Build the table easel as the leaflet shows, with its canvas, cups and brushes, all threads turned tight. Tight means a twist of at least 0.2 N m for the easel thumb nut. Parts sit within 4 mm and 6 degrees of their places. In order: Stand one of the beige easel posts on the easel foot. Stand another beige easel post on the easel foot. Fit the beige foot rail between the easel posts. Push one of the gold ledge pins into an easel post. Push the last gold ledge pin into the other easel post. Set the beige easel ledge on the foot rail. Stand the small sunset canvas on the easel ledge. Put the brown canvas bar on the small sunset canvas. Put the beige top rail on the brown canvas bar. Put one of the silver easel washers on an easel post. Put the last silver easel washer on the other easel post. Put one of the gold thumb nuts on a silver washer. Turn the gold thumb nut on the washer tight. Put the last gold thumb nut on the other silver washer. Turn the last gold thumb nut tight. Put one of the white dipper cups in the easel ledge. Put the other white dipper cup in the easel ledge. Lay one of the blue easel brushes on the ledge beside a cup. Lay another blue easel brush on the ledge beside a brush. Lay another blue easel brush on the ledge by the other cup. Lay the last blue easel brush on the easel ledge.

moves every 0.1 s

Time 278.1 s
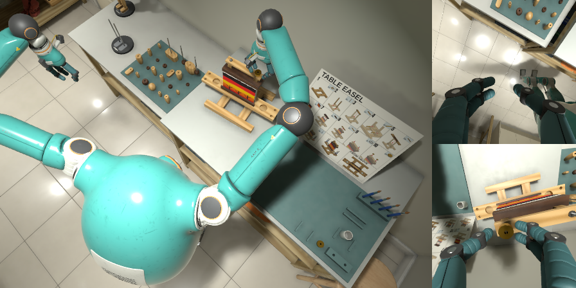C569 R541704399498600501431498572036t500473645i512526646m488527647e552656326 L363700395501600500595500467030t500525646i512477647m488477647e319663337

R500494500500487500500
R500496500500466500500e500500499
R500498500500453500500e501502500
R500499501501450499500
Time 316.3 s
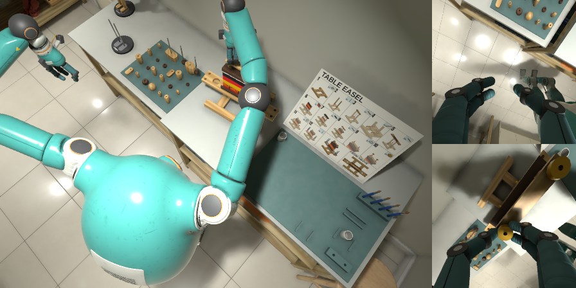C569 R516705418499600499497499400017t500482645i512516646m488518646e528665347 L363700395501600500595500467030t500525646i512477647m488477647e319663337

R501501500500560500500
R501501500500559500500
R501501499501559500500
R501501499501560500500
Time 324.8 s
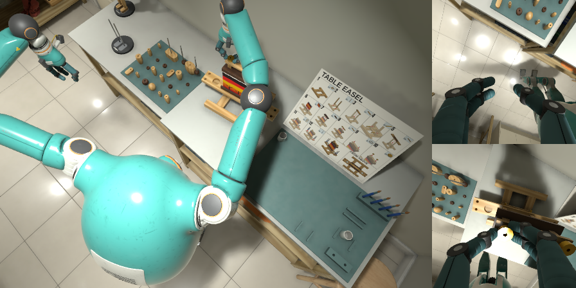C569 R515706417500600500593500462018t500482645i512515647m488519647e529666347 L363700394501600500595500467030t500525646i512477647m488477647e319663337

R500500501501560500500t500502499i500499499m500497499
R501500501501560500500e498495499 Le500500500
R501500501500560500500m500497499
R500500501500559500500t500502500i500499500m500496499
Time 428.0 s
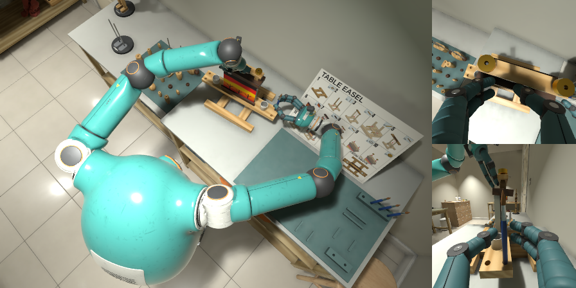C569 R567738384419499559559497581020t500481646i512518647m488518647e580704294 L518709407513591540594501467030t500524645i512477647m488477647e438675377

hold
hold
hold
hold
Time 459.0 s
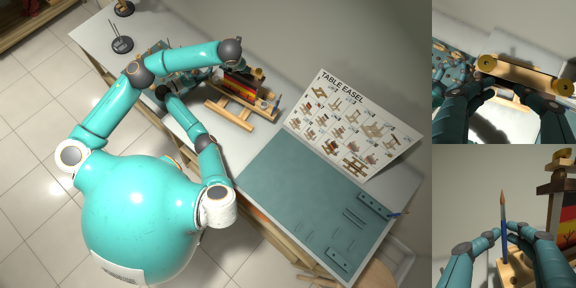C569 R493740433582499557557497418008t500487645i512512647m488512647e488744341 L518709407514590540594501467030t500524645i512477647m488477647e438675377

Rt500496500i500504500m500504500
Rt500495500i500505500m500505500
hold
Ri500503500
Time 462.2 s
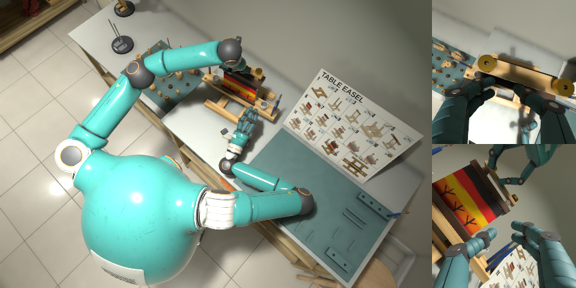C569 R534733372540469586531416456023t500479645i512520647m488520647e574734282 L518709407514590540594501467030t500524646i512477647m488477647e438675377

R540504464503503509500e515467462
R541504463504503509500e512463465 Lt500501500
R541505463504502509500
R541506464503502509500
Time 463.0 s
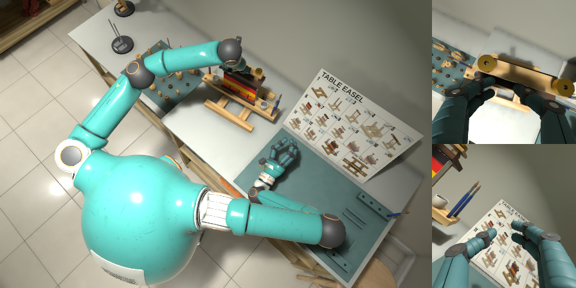C569 R572736338553474581549432446023t500479645i512520647m488520647e581699257 L518709407514590540594501467030t500524645i512477647m488477647e438675377

R541506463504503510500
R541507464504502510500
R541507464505502510500
R541507464505503511500
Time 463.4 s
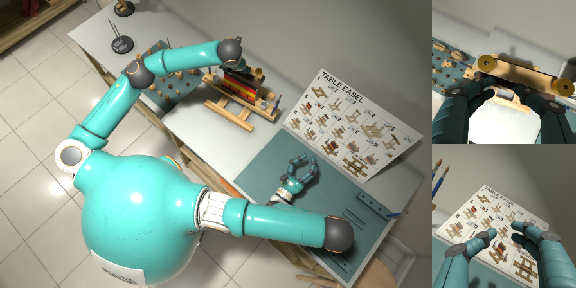C569 R590738322558477578557443440023t500479645i512520647m488520647e579685256 L518709407514591540594501467030t500524645i512477647m488477647e438675377

R541507464504503511500
R540507464504503510500
R540508464504503510500 Lt500501501
R541508464504503511500
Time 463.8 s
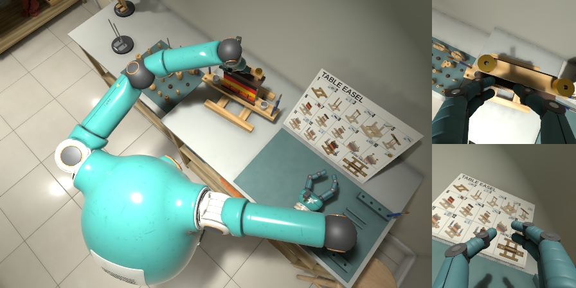C569 R607741306564482574562456435023t500479645i512520647m488520647e577679256 L518709407514591540594501467030t500524645i512477647m488477647e438675377

R541508464504503511500
R541508464504503511500
R542509465505503511500
R542510465505503511500 Lt500501500
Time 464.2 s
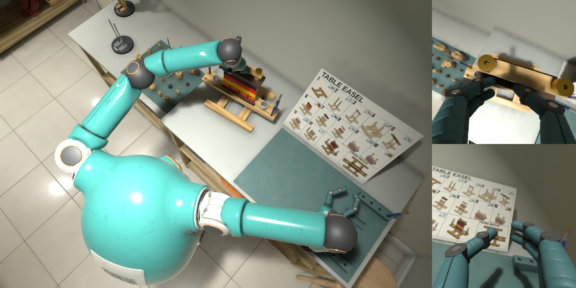C569 R625744290569488571566471431023t500479645i512520647m488520647e577679255 L518709407514590540594500467030t500524646i512477647m488477647e438675377

R542510465504503510500
R542510465504503510500
R542510466504504511500
R541511468504504511500
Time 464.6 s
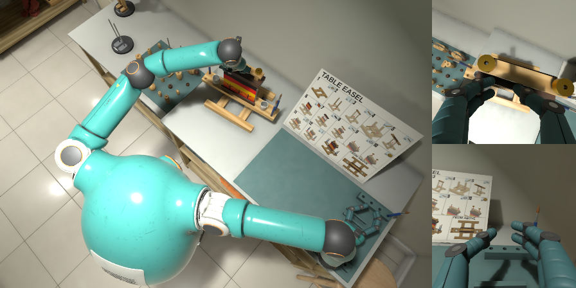C569 R644748275573494568567485427023t500479645i512520647m488520647e578684252 L518709407514590540594500467030t500524646i512477647m488477647e438675377

R539510472504503509500
R532508480503502507500
R524505489502502505500 Lt500501500
R517503499
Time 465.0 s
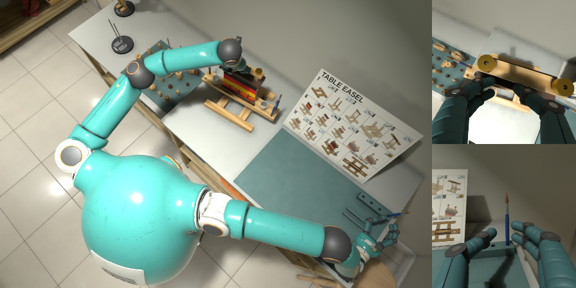C569 R658751266575499566566496425023t500479645i512520647m488520647e578691249 L518709407514590540594501467030t500524646i512477647m488477647e438675377

R512502506500501501500
R506501506
R502500503
hold
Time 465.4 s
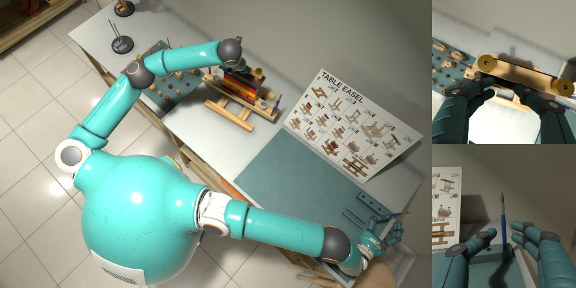C569 R661751267576499565565497424023t500479645i512520647m488520647e578692249 L518709407514590540594501467030t500524645i512477647m488477647e438675377

hold
R500500500
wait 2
R505500505
R510500509
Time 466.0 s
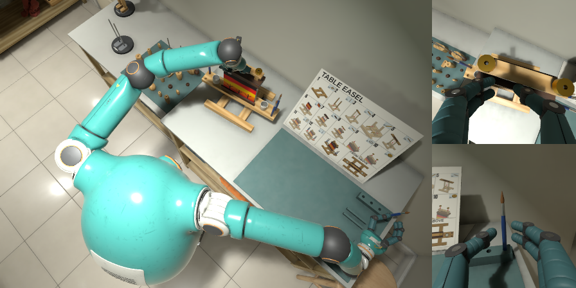C569 R662751268576499565565497424023t500479645i512520647m488520647e578692249 L518709407514590540594501467030t500524645i512477647m488477647e438675377

R511500510e502504505
R510500509
R509500508
R508500507
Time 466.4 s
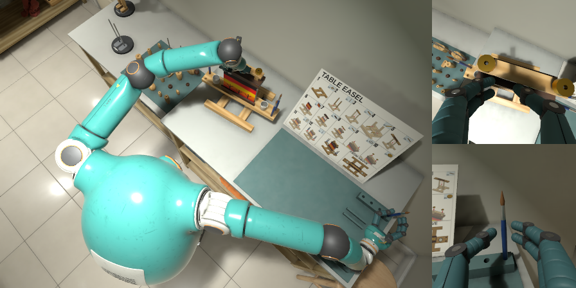C569 R667751272576499565565497424023t500479645i512520647m488520647e579694250 L518709407513591540594501467030t500524645i512477647m488477647e438676377

hold
hold
hold
R500500500t500504500i500495500m500495500
hold
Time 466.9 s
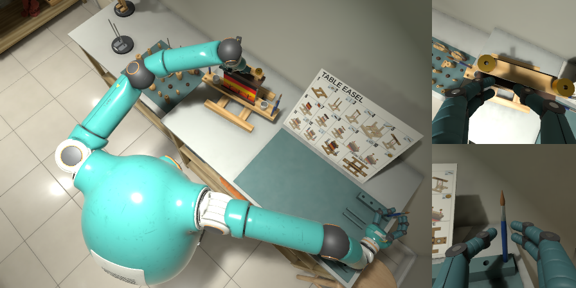C569 R668751273576499565565497424020t500481645i512518647m488518647e579694250 L518709407513590540594501467030t500524645i512477647m488477647e438675377

Rt500504500i500495500m500495500
Rt500504500i500494500m500495500
Rt500504500i500494500m500495500
Rt500504500i500494500m500495500
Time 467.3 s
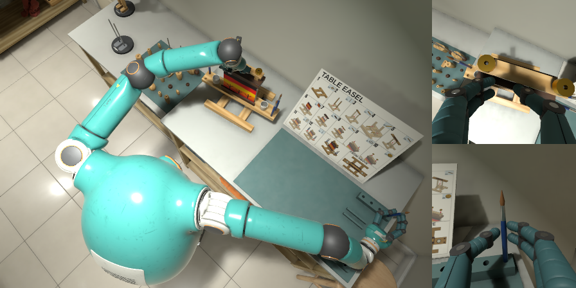C569 R668751273576499565565497424009t500486645i512512647m488512647e579694250 L518709407513591540594501467030t500524645i512477647m488477647e438675377

Rt500504501i500494500m500494500
Rt500499500i500494499m500494499
Rt500502499i500498499m500498499
Rt500506497i500496498m500497498
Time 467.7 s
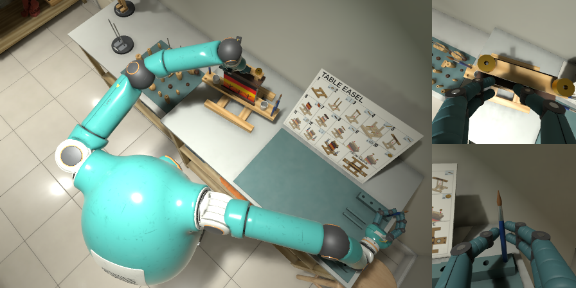C569 R668751273576499565565497424007t500485646i512509647m488510647e579694250 L518709407513590540594501467030t500524645i512477647m488477647e438676377

Rt500508497i500498498
Ri500496498m500496498
hold
hold
R500492500
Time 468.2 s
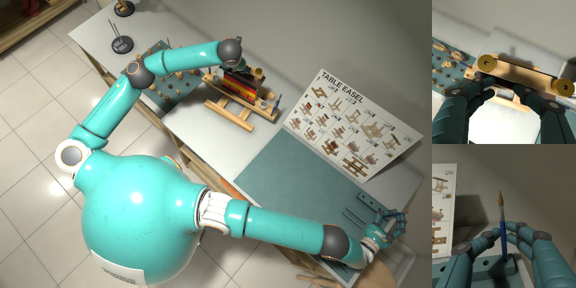C569 R668751273576499565565497424006t500487645i512509647m488510647e579694250 L518709407513590540594501467030t500524645i512477647m488477647e438676377

R500483501
R498480503500498501500
R495483507501496502500
R487487514504493502500
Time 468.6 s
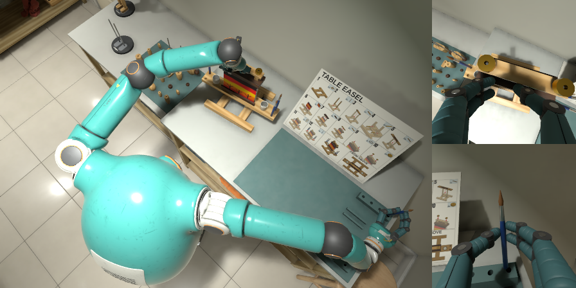C569 R666744274574500567567498426006t500487645i512509647m488510647e578687252 L518709407513591540594501467030t500524645i512477647m488477647e438675377

R479488522506490503500
R470489529507487504500
R464489534508484505500
R460491535508483505500
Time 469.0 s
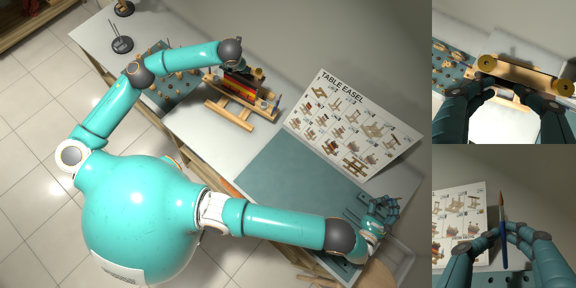C569 R654739286561497579579509440006t500487645i512509647m488510647e578681254 L518709407513591540594501467030t500524645i512477647m488477647e438675377

R458492534508483504500
R457493532508483503500
R456495532508484503500
R455496531508485503500
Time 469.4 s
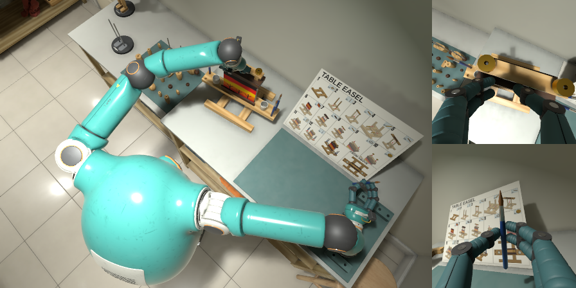C569 R637737299543491590589519459006t500487645i512509647m488510646e577677256 L518709407513590540594501467030t500524645i512477647m488477647e438675377

R455496531507485502500
R455497530506485502500
R455498530506486501500
R455498529506487501500
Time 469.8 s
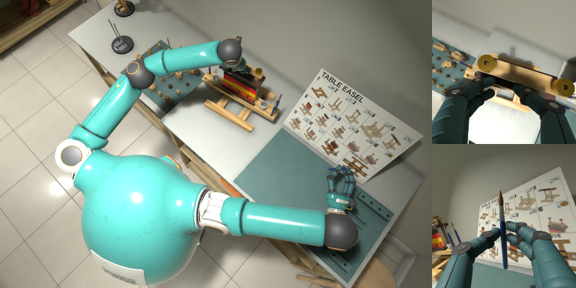C569 R615735314522482596595525483006t500487645i512509647m488510646e577677257 L518709407513590540594501467030t500524645i512477647m488477647e438675377

R454498529506487501500
R454499529505488500500
R454499529504489500500
R454498528504489500500
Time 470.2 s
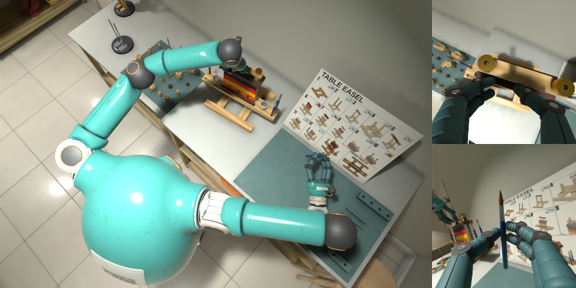C569 R594735327505475597596527502006t500487645i512509647m488510646e577678257 L518709407513590540594501467030t500524645i512477647m488477647e438675377

R454499528504489499500
R454499529504490499500
R453499529503491498500
R453499529503492498500
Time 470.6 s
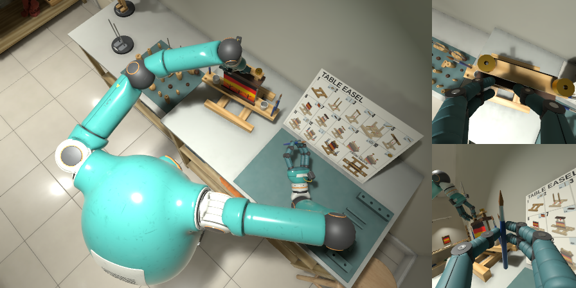C569 R574735339491470595595525517006t500487645i512509647m488510646e579684257 L518709407513590540594501467030t500524645i512477647m488477647e438675377

R454499530502492498500
R455498530501493498500
R455498530501493497500
R455499531501494497500e504526510 Le500501500
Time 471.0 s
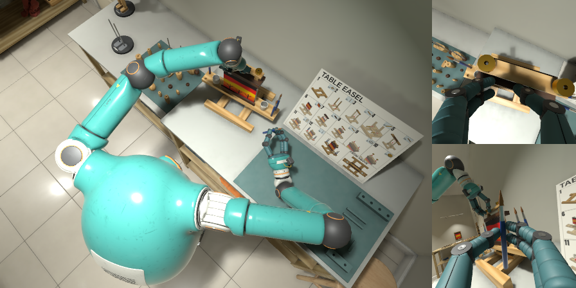C569 R553735352480467592594522527006t500487645i512509647m488510646e580694258 L518709407513590540594501467030t500524645i512477647m488477647e438675377

R455499532500495496500
R456499533499496496500
R457499533499497496500
R457498534498498496500
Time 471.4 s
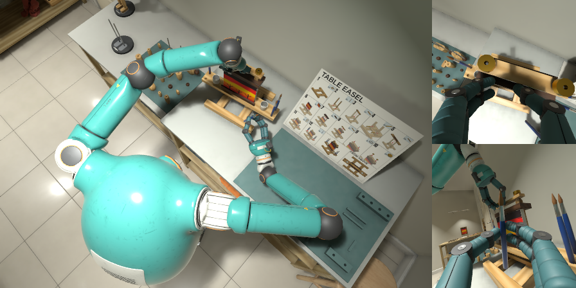C569 R534734366474468591593517533006t500487645i512509647m488510646e581708264 L518709407513591540594501467030t500524645i512477647m488477647e438676377

R459498536497499495500
R460498538496500495500e494533530
R461498539496501495500e492532536
R462497540495502495500e489529541
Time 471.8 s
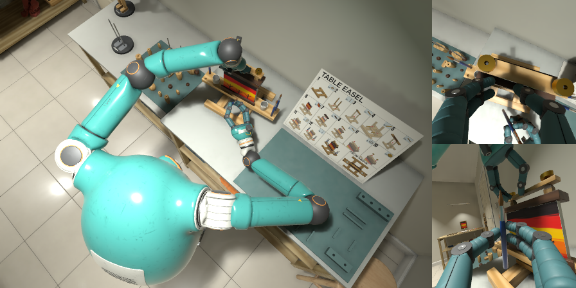C569 R518734380472473592594512533006t500487645i512509647m488510646e579723277 L518709407513590540594501467030t500524645i512477647m488477647e438676377

R463497541494503495500e487524546
R465496543494504494500e484515553
R466496544493506493500e481507557
R468495546492507493500e478500560
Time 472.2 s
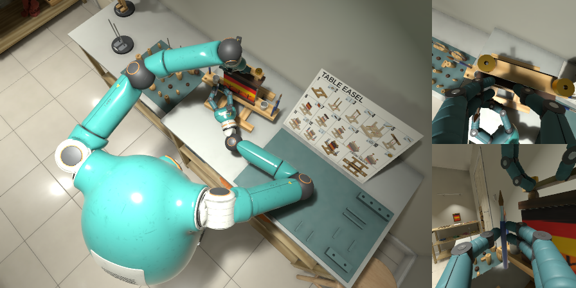C569 R501732401476484596596507525006t500487645i512509647m488510646e572730300 L518709407513591540594501467030t500524645i512477647m488477647e438676377

R471496547491508493500e474494560
R477498545491509493500e473491555
R482497541492509494500e473489547
R488500530494508496500
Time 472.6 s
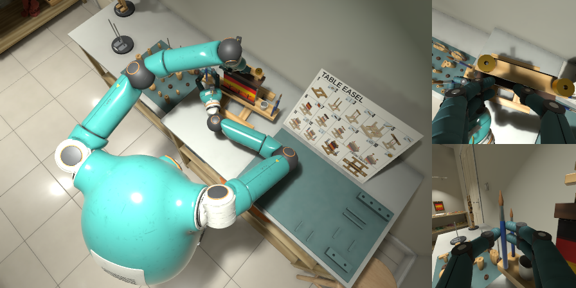C569 R492731419486495599599501514006t500487645i512509647m488510646e560728323 L518709407513591540594501467030t500524645i512477647m488477647e438676377

R493502520496505497500
R498508509 Lt500500501
R500510503499501500500
R501508500
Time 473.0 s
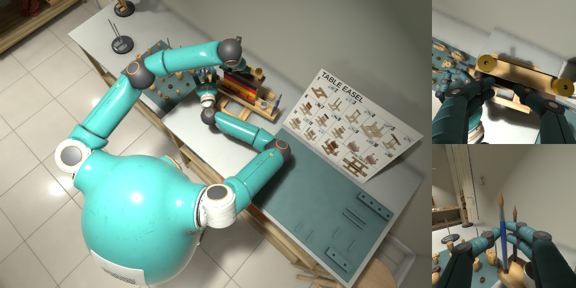C569 R489733426492501600600498508006t500487645i512509647m488510646e555728328 L518709407513590540594501467030t500524646i512477647m488477647e438676377

Lt500501500
hold
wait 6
R501500501
hold
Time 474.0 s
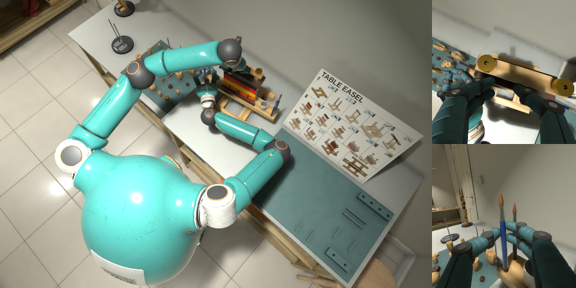C569 R490734426492501600600498508006t500487645i512509647m488510646e555728328 L518709407514590540594501467030t500524646i512477647m488477647e438676377

R500500501 Lt500502500
hold
hold
R500502500501500501500
R500503500 Lt500501500
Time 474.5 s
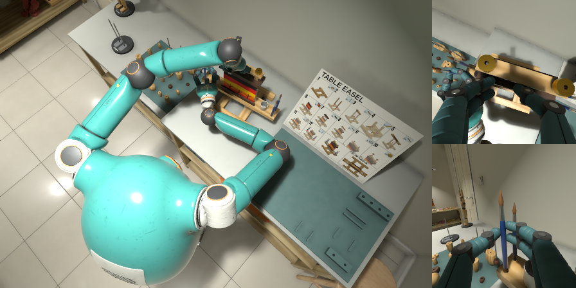C569 R490735426492500600600499508006t500487645i512509647m488510646e555729328 L518709407513590540594501467030t500524645i512477647m488477647e438676377

R500504500
R500503500
R500503500
R500503500
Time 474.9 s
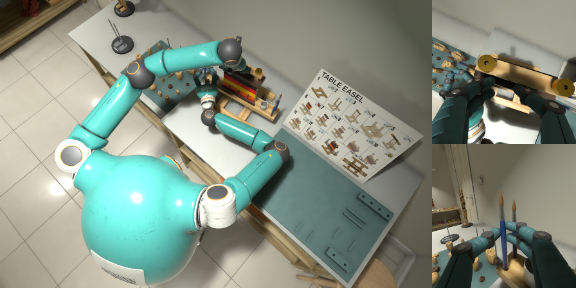C569 R490736426492500600600499508006t500487645i512509647m488510646e555730327 L518709407513591540594501467030t500524645i512477647m488477647e438676377

R500503500
Rt500507497i500496499m500497499
R500501500
hold
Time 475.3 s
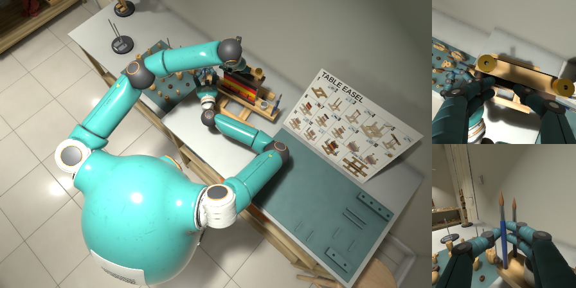C569 R490736426492500600600499508006t500487645i512510647m488510647e555730327 L518709407513591540594501467030t500524645i512477647m488477647e438676377

hold
hold
R500503501501500500500t500508497i500492497m500493498
R500506501t500511496i500490496m500491497
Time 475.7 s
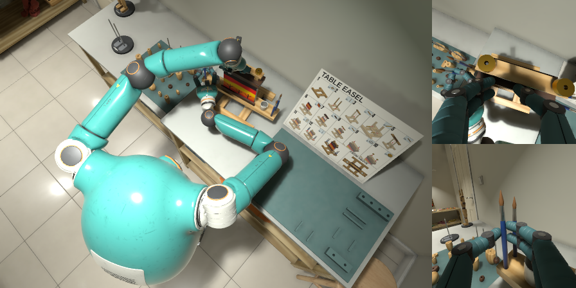C569 R490737426492499600600499508005t500488645i512510647m488511647e554731327 L518709407513591540594501467030t500524645i512477647m488477647e438676377

R501506500
R501505500
R501504500
hold
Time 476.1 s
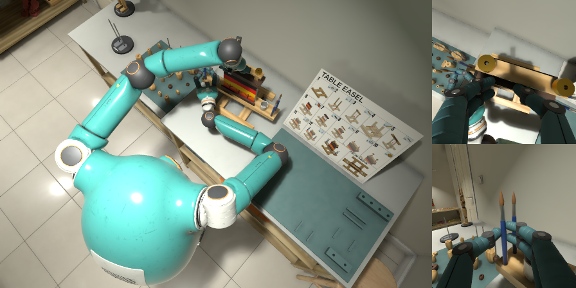C569 R490739426492499600600499508005t500488645i512510647m488510647e554733326 L518709407513591540594501467030t500524645i512477647m488477647e438676377

R500501500
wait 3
Rt500505498i500495498m500496498
Rt500500499i500499500m500499500
Rt500498500i500502500m500502500
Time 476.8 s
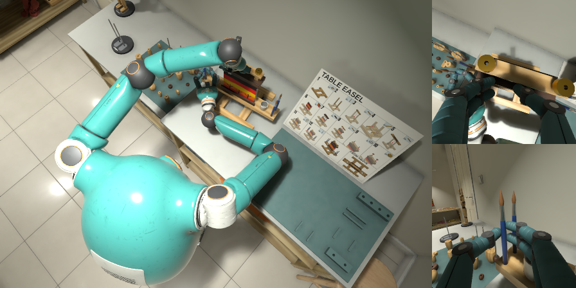C569 R490740426492499600600499508006t500487645i512510647m488511647e554733326 L518709407513591540594501467030t500524645i512477647m488477647e438676377

Rt500498500i500503500m500503500 Lt500501501
Rt500497500i500504500m500504500
Rt500494500i500508500m500507500
Rt500496500i500506499
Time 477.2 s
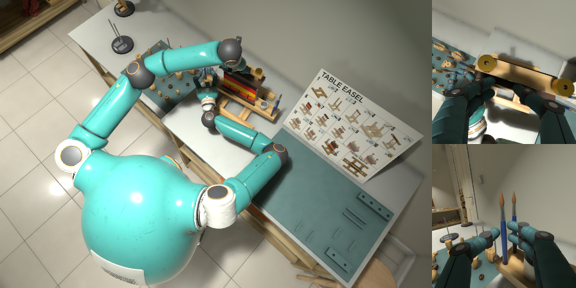C569 R490740426492499600600499508014t500484645i512514647m488515647e554733326 L518709407513590540594501467030t500524646i512477647m488477647e438676377

Rm500504499 Lt500501500
hold
hold
hold
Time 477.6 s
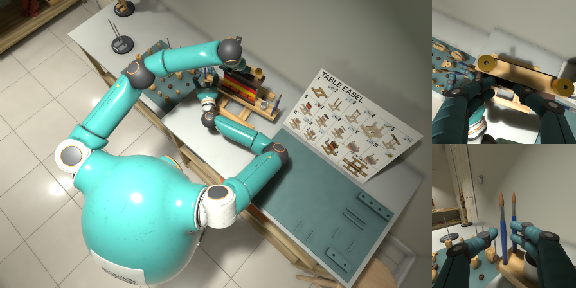C569 R490740426492499600600499508020t500481645i512518646m488518646e554733326 L518709407513590540594501467030t500524646i512477647m488477647e438676377

hold
R501500491
R503500481
R504501479e510499490
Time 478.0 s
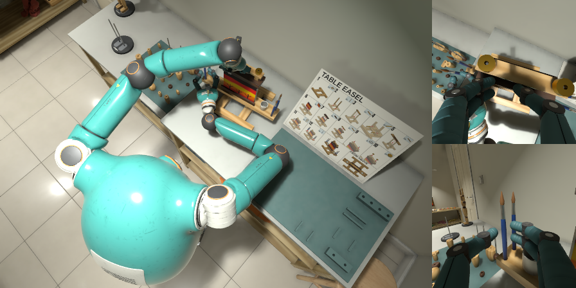C569 R490739422492499600600498508020t500481645i512518646m488518646e556733324 L518709407514591540594501467030t500524646i512477647m488477647e438676377

R503501482
R501500490
hold
hold
hold
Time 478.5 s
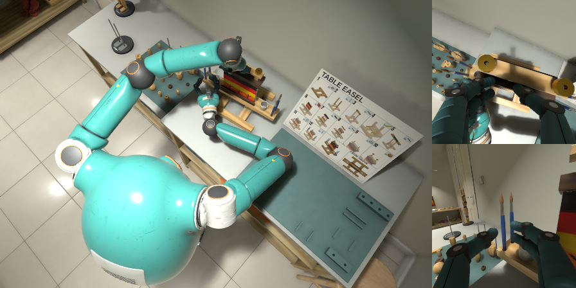C569 R491739417492499600600498508020t500481645i512518646m488518646e558733322 L518709407513591540594501467030t500524646i512477647m488477647e438676377

R499499491t500491500i500509500m500509500
R498497482t500482500i500517500m500517500
R498496477t500479500i500521500m500520500
R497496476i500515500
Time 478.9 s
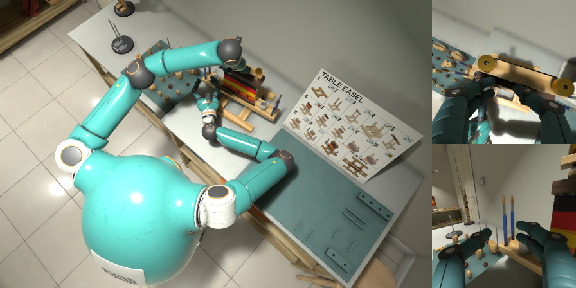C569 R490739412492499600600498508041t500470645i512528647m488528646e560733319 L518709407513591540594501467030t500524646i512477647m488477647e438676377

R496496475
R497496476
R498495478e502499495
R498496482
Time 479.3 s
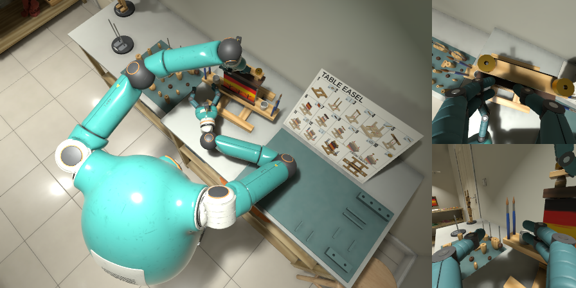C569 R488736401492499600600498508063t500459645i512539646m488539646e562734316 L518709407513591540594501467030t500524646i512477647m488477647e438676377

R498498490
Lt500502500
R500500500
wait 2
L500500500t500501500
hold
